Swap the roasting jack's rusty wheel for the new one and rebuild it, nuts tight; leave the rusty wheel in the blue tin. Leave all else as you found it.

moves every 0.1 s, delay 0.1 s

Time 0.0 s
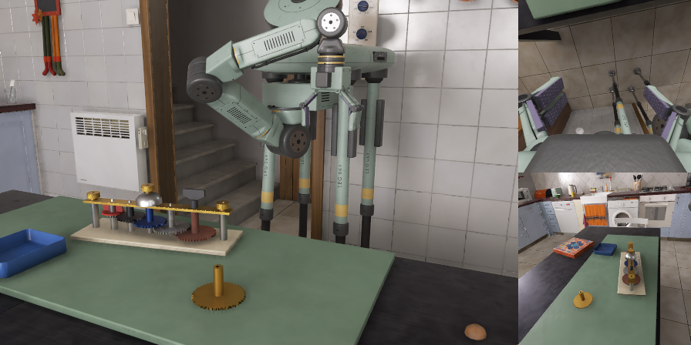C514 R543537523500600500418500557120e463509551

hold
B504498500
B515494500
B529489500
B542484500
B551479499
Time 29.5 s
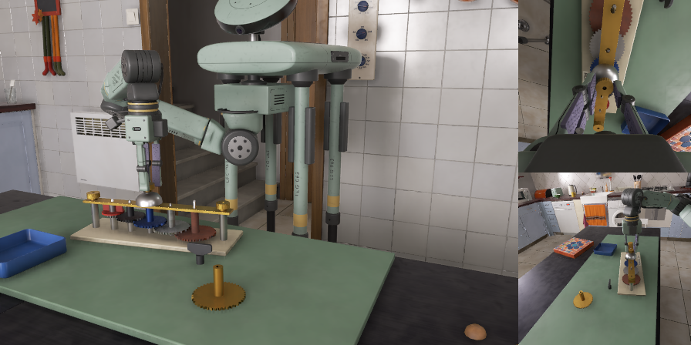C514 R439562487500600500498500400028e402524566

R501500501500443500500e500501499
R501500500500443500500e500501499
R501500500500443500500e501498500
R501500500500443500500e500499500
R501500500500443500500e500499500
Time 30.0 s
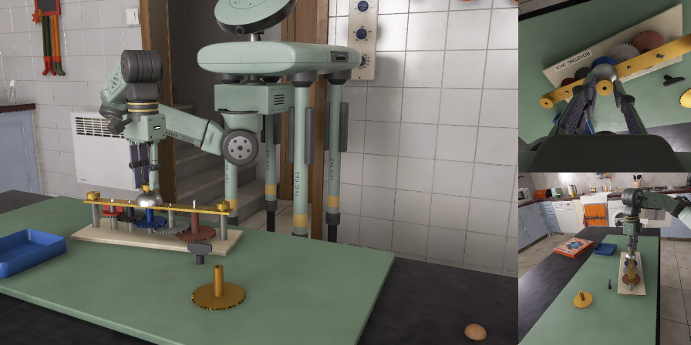C514 R438562487500600500585500448028e401527565

R501500500500442500500e501498500
R501500500500442500500e500501499
R501500500500442500500e501498500
R501500500500443500500e499503498
R501500501500442500500e500501499
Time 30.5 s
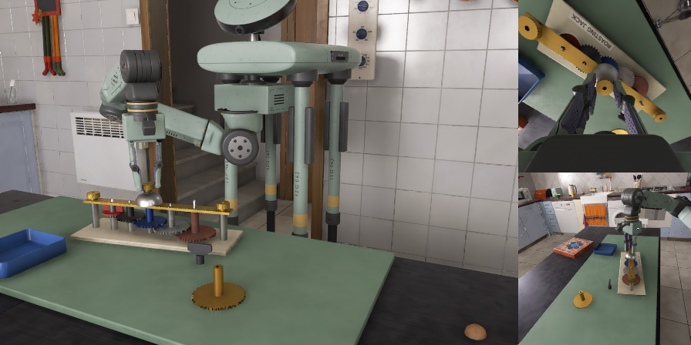C514 R438561487500600500588500548028e401526565

R502500501500443500500e499503499
R502500501500443500500e500500500
R501500500500442500500e501497500
R501500501501442500500e500500499
R501500501501443500500e501498500
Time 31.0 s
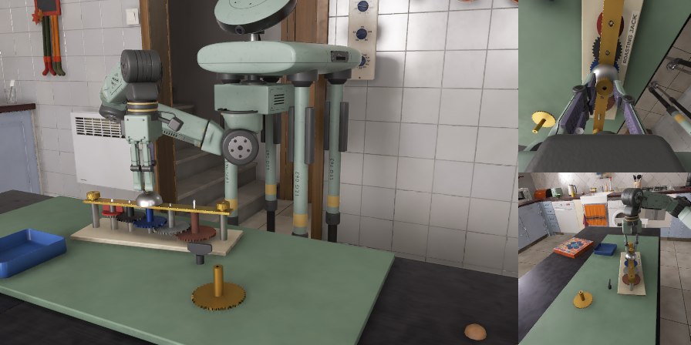C514 R438561487500600500502500600028e401527565

R501500501501443500500e500500500
R501499501500443499500e500499501
R501499501500442499500e501498501
R501498501501443500500e500500499
R501498501501443500500e500501498
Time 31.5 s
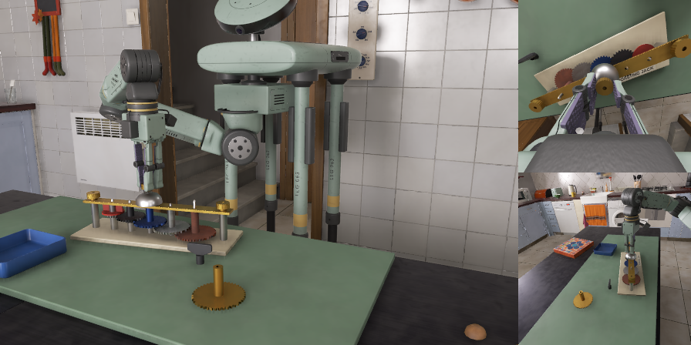C514 R438561486500600499415500552028e401526565

R501498501501443500500e499503497
R501498501500446500500
R501499501500466500500
hold
R500499501501497500500
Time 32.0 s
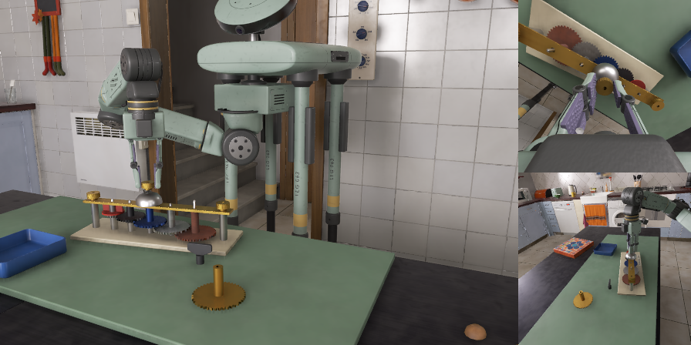C514 R438561487500600500404500473028e400530563

hold
hold
R501490500500511500490
R502482496500521500500
R505484479500530500500e513473487
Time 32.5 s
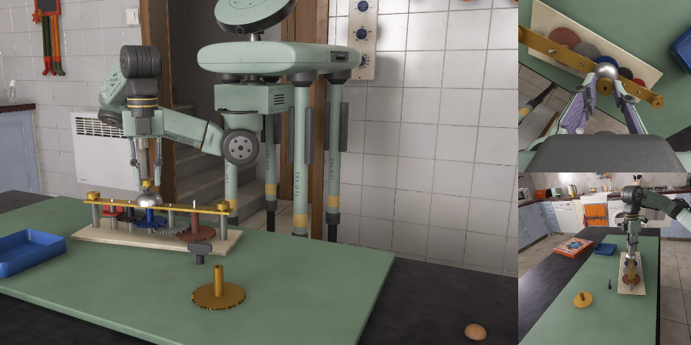C514 R439558486500600500402500482028e400529562

R509494461500537500500
R511503452500540500500
R512510451499539501500
R511515451499539501500
R511517451499540500500e516503460
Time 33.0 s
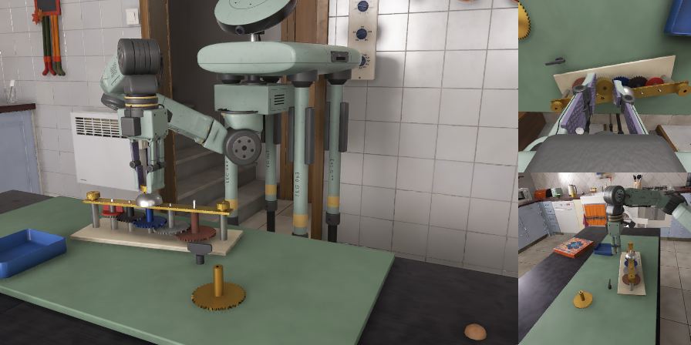C514 R444558466500600501411499546028e409518548

R511519452499540500500e515512458
R511521453499540500500e517512459
R511524454499540501500
R511527457499539501500
R510533461499539500500
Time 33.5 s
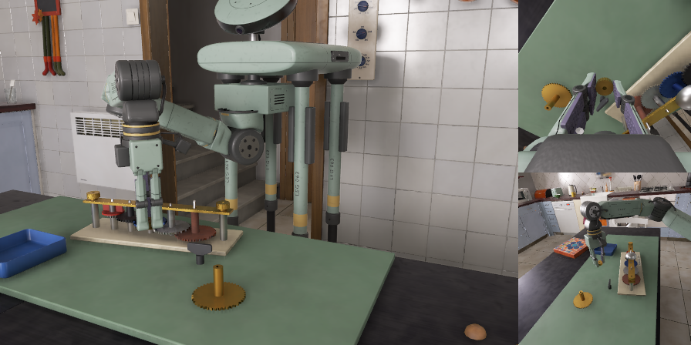C514 R450568441500600501465499594028e420521526

R508538465498539500500
R505539475499534501500
R503536485499526501500
R502526493499515500500
R501516498
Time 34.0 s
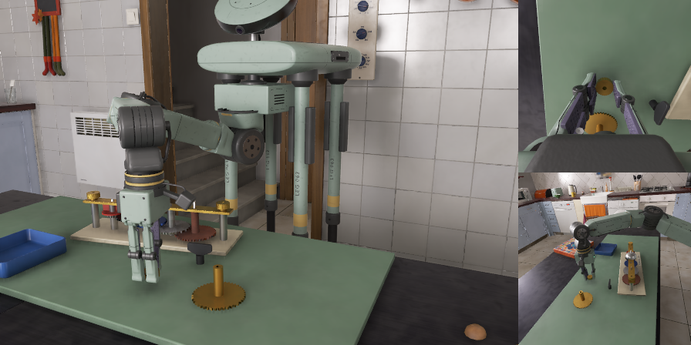C514 R453587428500600500522500598028e427528514

R500507500
R500503501500500500500
hold
hold
R500500500500500500500
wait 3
R500501500500500500514
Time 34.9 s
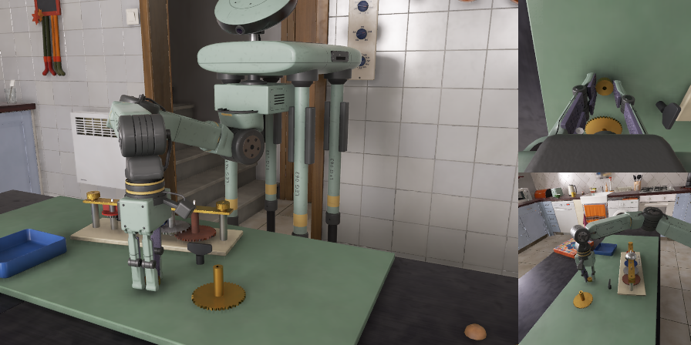C514 R453589427500600500524500597028e427530514

R500502500
R500503501
hold
hold
hold
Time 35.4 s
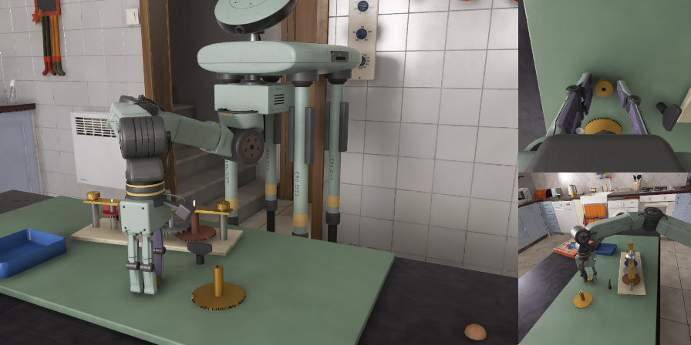C514 R453589428500600500524500597042e426530514

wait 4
R499500499
hold
hold
hold
R500489502501500500529
R499476504
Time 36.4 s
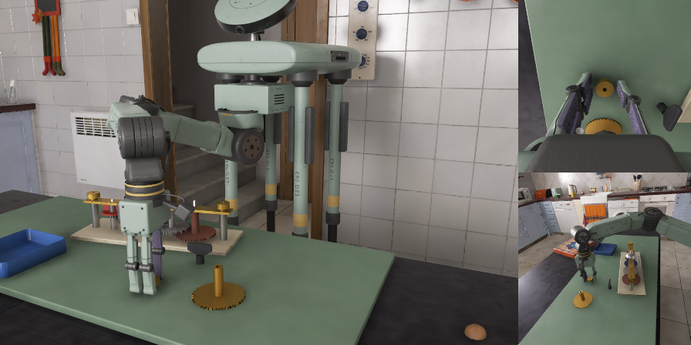C514 R453589427500600500524500597042e426530514

R497464513
R494459524
R492461535e482483530
R491466541e478489534
R489473546e476491539
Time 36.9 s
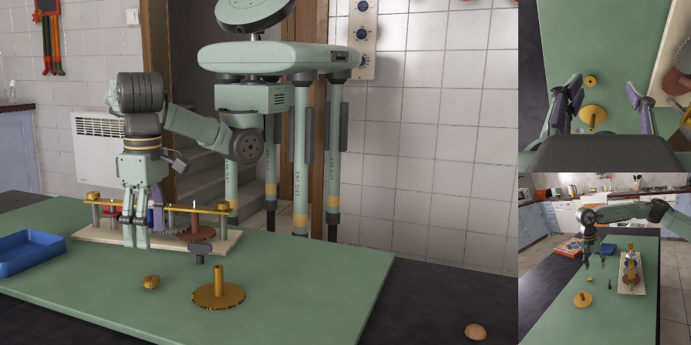C514 R450570439500600500524500597071e423522522

R488478548
R488481551
R489483551
R489486552e480506543
R488490552e480512542
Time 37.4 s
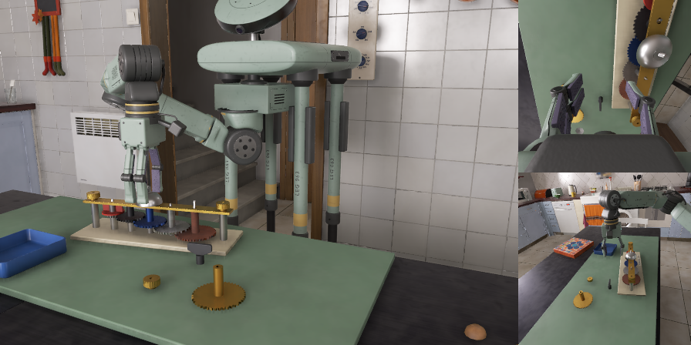C514 R444559465499600499524501597071e411516545

R487499552
R489509548
R493524531
R497534513
R499529503
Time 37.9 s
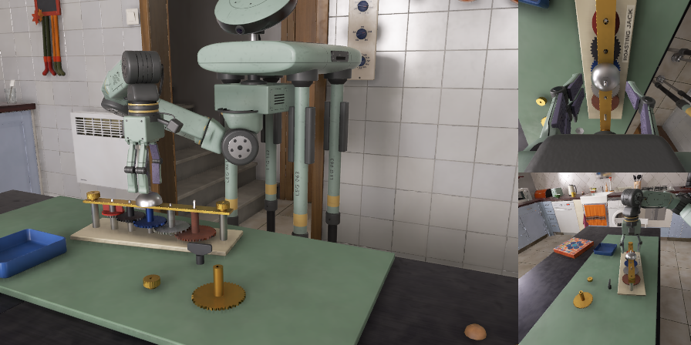C514 R439564486500600500524500597071e402522566

R500518501
R500507500
hold
R500500500
hold
R500500500499500500460
